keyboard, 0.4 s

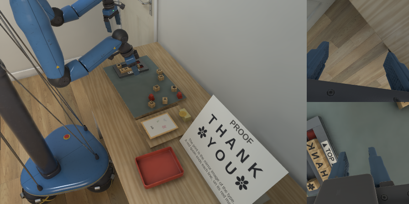R -95 721 984, 26 95 16, 26 9 -96, 37. L -252 657 1365, 9 100 3, -44 7 -89, 94. Camera 817, 0 70 72, 100 0 0

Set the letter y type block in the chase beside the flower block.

R> d70 r1 s79 k2 e6 l2
